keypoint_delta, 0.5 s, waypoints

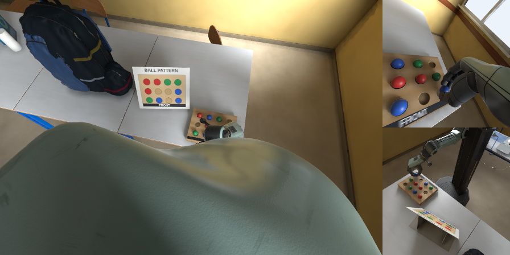R 185 888 350, 0 100 0, 84 0 54, 19, tips 20 36 148, 30 73 150, 8 76 150, -14 51 67. Camera 1717, 0 91 41, 100 0 0

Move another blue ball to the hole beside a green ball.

R499518499506500503498500498t500499500i500501500m500501500r500500500
